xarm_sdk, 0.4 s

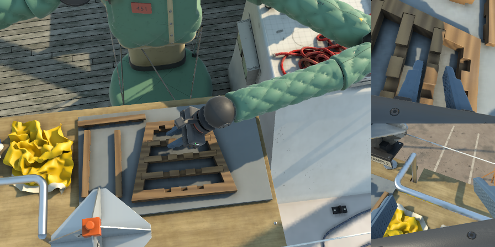R 622 -479 348, 81 19 -56, 42 -86 31, 110. L 582 0 49, -2 -64 -76, -100 3 0, 30. Camera 1072 -35 1212, -42 7 -91, 13 99 1
right.set_servo_cartesian([621.9, -479.3, 347.8, 151.3, -50.4, 48.7])
right.set_gripper_position(850)
left.set_servo_cartesian([582.1, 0.1, 49.0, 180.0, -40.2, -91.7])
left.set_gripper_position(231)

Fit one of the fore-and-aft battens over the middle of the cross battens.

right.set_servo_cartesian([621.7, -479.7, 347.7, 151.2, -50.4, 48.8])
left.set_servo_cartesian([557.2, -51.8, 94.1, 179.9, -39.6, -91.1])
